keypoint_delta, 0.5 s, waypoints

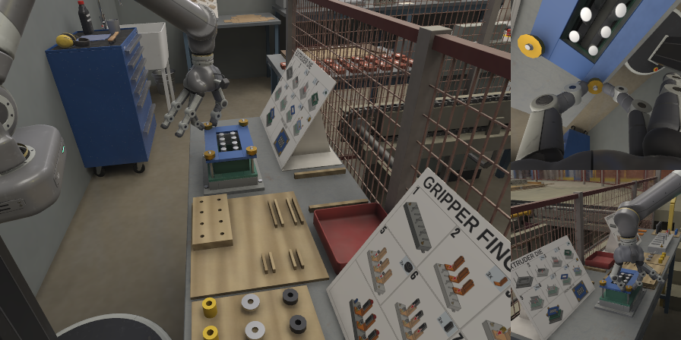R -167 435 998, -5 100 -3, -73 -6 -68, 23, tips 0 -25 176, 30 117 164, 0 21 178, -30 126 155. Base. Camera 1427, -2 53 85, 100 4 0

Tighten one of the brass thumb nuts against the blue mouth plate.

R501500500511501507490499488t500493500i500505496m500508500r500500500 B500500500
